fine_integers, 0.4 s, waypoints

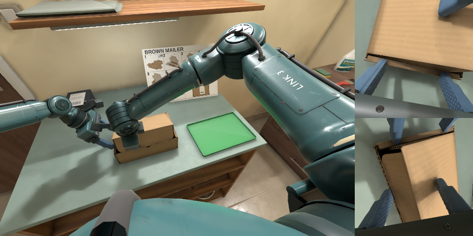R 483 26 119, 43 1 -90, 90 0 43, 73. L 538 114 90, 0 -48 -88, -100 -1 0, 87. Base. Head -18 45. Camera 106 -26 562, 67 -22 -71, -31 -95 0
48256,2634,11949,19770,19790,4662,7324,53779,11392,8976,19485,-19366,4941,8750,0,0,0,-3155,7850

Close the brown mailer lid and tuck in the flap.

47029,2644,10687,21070,21097,2663,7498,52913,13665,12576,21799,-21521,6122,6650,-21,34,2,-3129,7850
